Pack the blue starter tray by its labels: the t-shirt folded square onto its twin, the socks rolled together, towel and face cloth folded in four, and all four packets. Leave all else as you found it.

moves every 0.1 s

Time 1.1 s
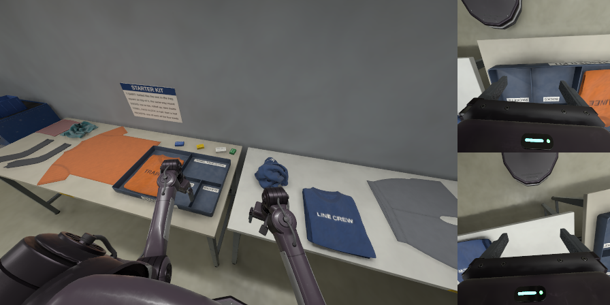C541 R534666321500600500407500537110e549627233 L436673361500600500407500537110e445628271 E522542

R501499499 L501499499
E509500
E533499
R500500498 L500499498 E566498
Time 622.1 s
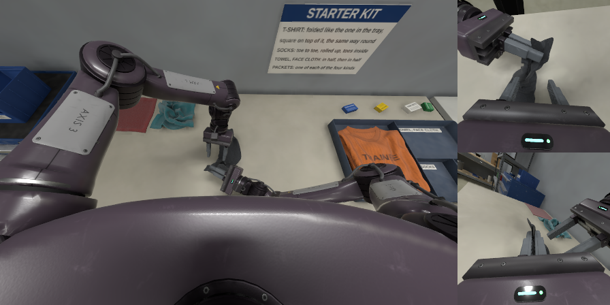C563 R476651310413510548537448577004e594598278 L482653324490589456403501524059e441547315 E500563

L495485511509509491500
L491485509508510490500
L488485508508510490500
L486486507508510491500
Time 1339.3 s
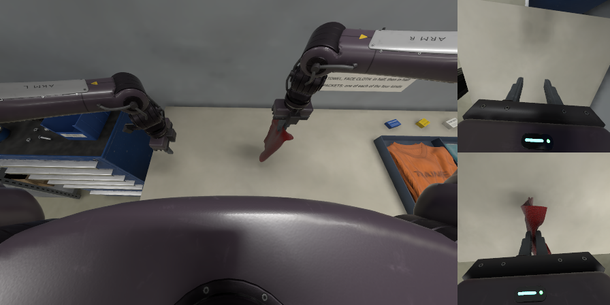C563 R545620337500600500600500499008e602529294 L437640328499600508502492600044e381540285 E500563

hold
hold
hold
hold
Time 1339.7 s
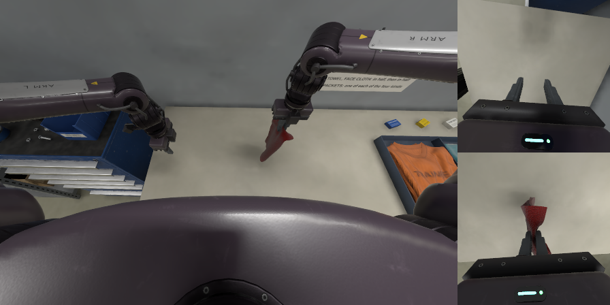C563 R546620337500600500600500499008e602529294 L437640328499600508502492600044e381540285 E500563

hold
hold
hold
hold
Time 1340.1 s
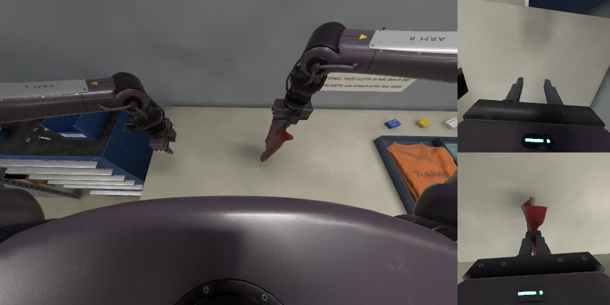C563 R545620337500600500600500499008e602529294 L437640328499600508502492600044e381540285 E500563

hold
hold
hold
hold
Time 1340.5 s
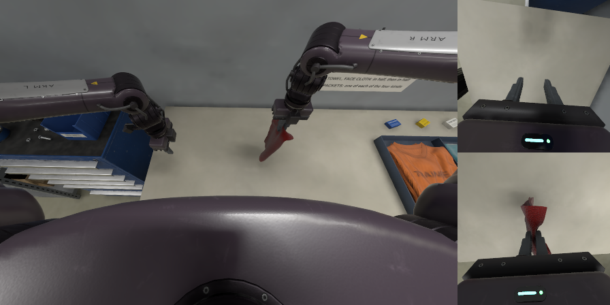C563 R545620337500600500600500499008e602529294 L437640328499600508502492600044e381540285 E500563

hold
hold
hold
hold
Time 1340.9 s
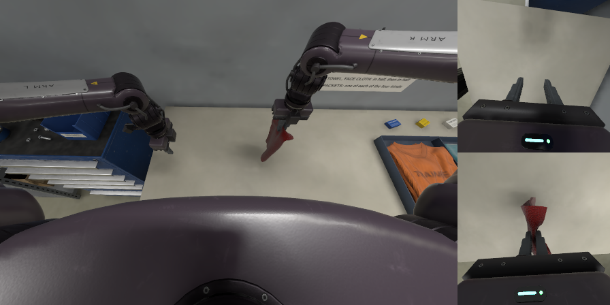C563 R545620337500600500600500499008e602529294 L437640328499600508502492600044e381540285 E500563

hold
hold
hold
hold
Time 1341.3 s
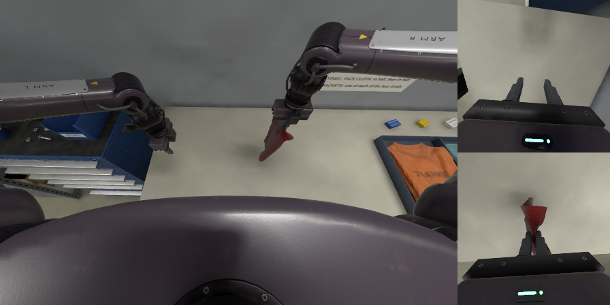C563 R545620337500600500600500499008e602529294 L437640328499600508502492600044e381540285 E500563

hold
hold
hold
hold
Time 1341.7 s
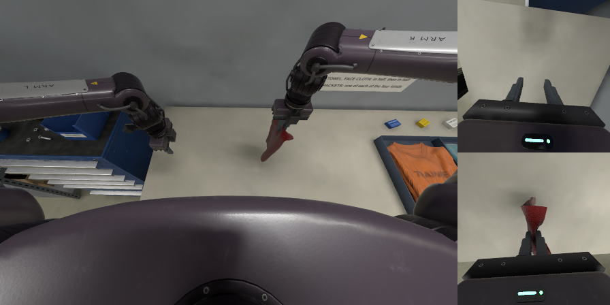C563 R545620337500600500600500499008e602529294 L437640328499600508502492600044e381540285 E500563

hold
hold
B500499500
B500496500
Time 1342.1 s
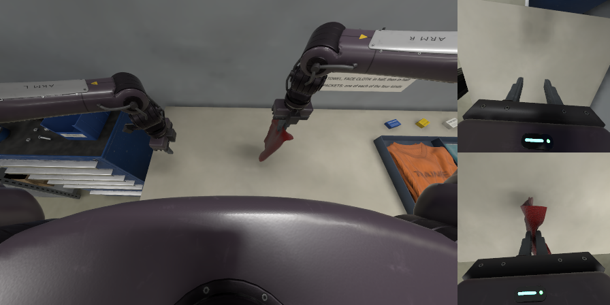C563 R546620337500600500600500499008e602529294 L437640328499600508502492600044e382540285 E500563

B500493500
B500489500
B500485500
B500481500
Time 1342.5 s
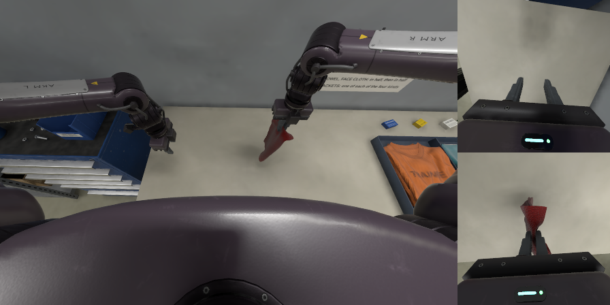C563 R546620337500600500600500499008e601529294 L437640328499600508502492600044e381540285 E500563

B500478500
B499475500
B499472500
B500468500
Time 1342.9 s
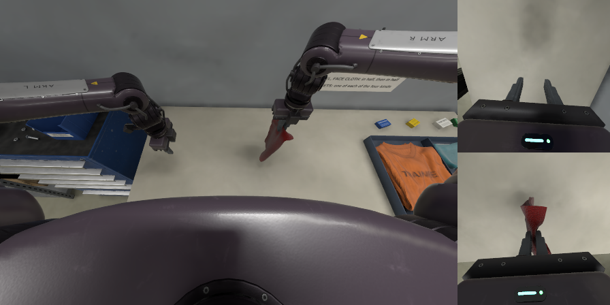C563 R546620337500600500600500499008e600529294 L437640328499600508502492600044e380540285 E500563

B500465500
B500462500
R502500499 B499459500
B499456500
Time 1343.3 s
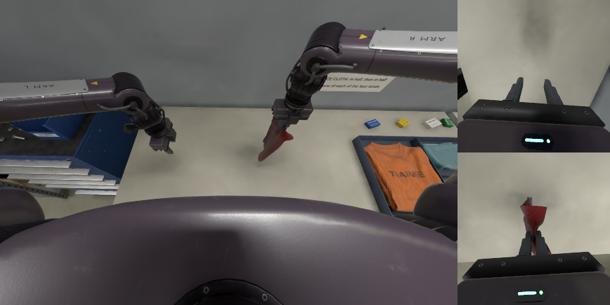C563 R546620337500600500600500499008e600529294 L437640328499600508502492600044e379540285 E500563

B499453500
B500451500
B500449500
B499446500
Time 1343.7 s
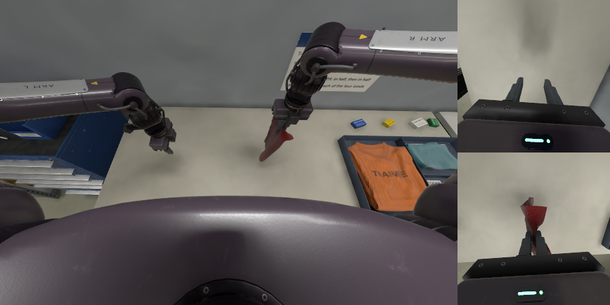C563 R546620337500600500600500499008e599529294 L437640328499600508502492600044e379540285 E500563

B499443500
B500441500
B500440500
B499439500
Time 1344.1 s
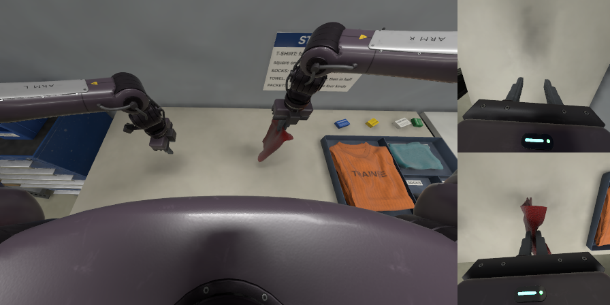C563 R545620337500600500600500499008e598529294 L437640328499600508502492600044e378540285 E500563

B499437500
B499435500
B499434500
B499433500
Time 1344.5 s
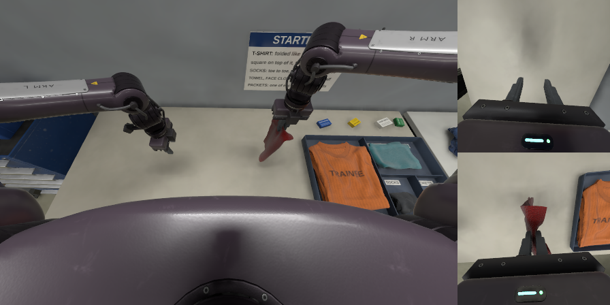C563 R546620337500600500600500499008e598529294 L437640328499600508502492600044e378540285 E500563

B500433500
B500432500
B499432499
B499432500
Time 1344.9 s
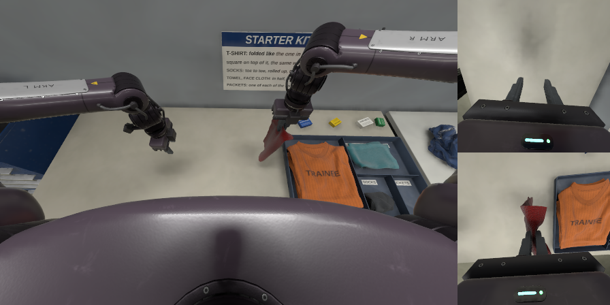C563 R545620337500600500600500499008e598529294 L437640328499600508502492600044e378540285 E500563

B499431500
B499431500
B499432500
B499433500
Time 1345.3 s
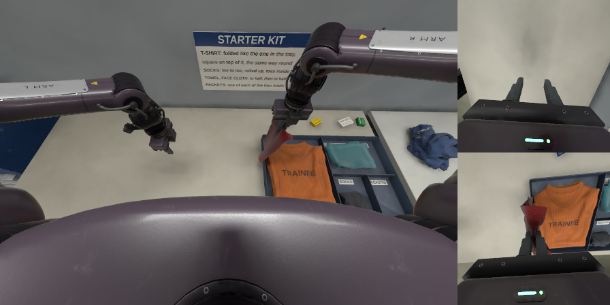C563 R545620337499600500600501499008e598529294 L437640328499600508502492600044e377540285 E500563

B499434500
B500435500
B500436500
B499437500
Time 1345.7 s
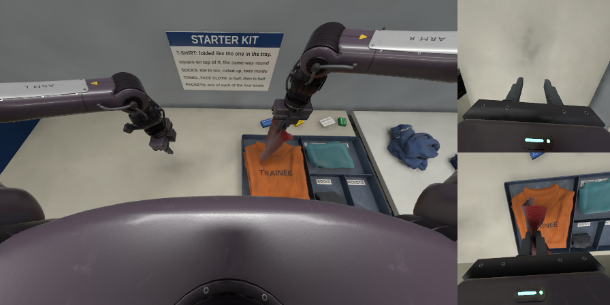C563 R545620337499600500600501499008e598529294 L437640328499600508502492600044e378540285 E500563

B499438500
B500440500
B500442500
B499444500
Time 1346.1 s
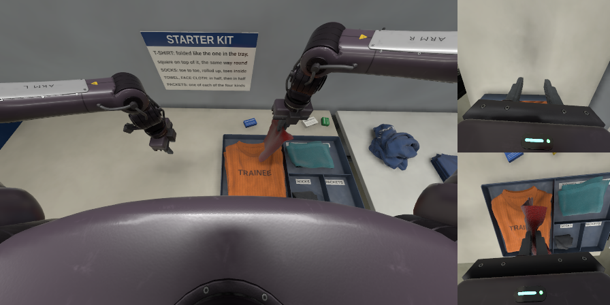C563 R545620337499600500600501499008e598529294 L437640328499600508502492600044e378540285 E500563

B499447500
B499449500
B500451500
B500454500
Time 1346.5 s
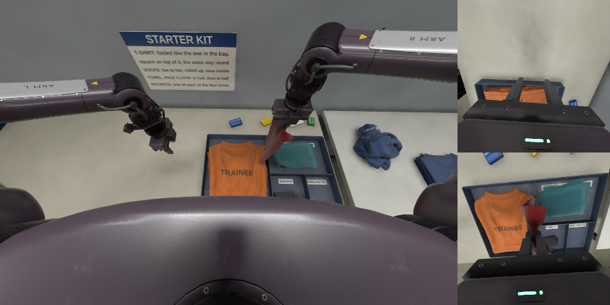C563 R545620337499600500600501499008e599529294 L437640328499600508502492600044e379540285 E500563

B499457500
B499460500
B500463500
B500466500
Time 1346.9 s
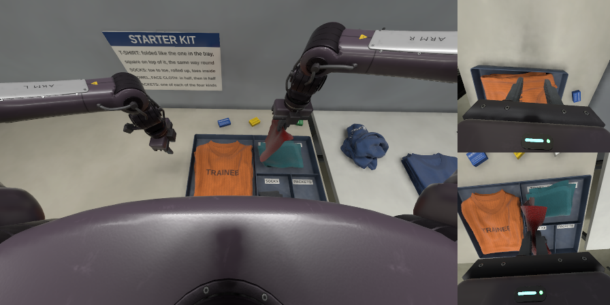C563 R545620337499600500600501499008e601529294 L437640328499600508502492600044e381540285 E500563

B499469500
B500472500
B500476500
B500479500
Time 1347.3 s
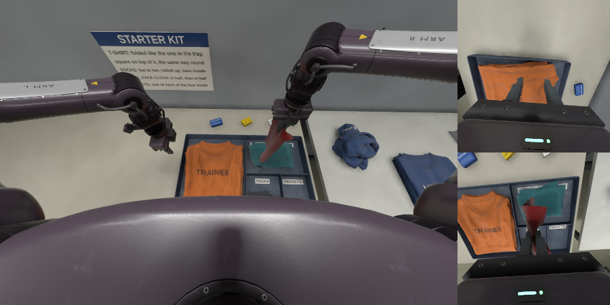C563 R545620337499600500600501499008e601529294 L437640328499600508502492600044e381540285 E500563

B500483500
B500486500
B500490500
B500493500
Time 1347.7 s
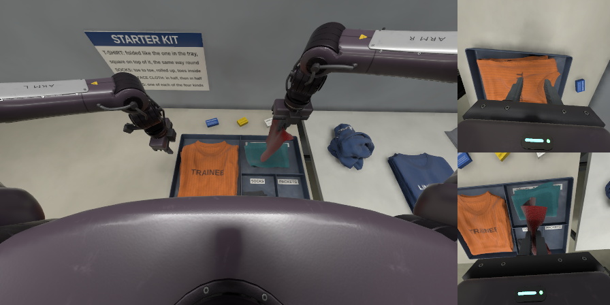C563 R545620337499600500600501499008e601529294 L437640328499600508502492600044e381540285 E500563

hold
hold
hold
hold
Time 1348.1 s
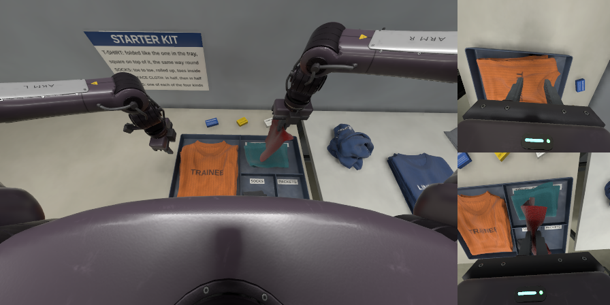C563 R545620337500600500600500499008e602529294 L437640328499600508502492600044e382540285 E500563

hold
hold
hold
R508499500
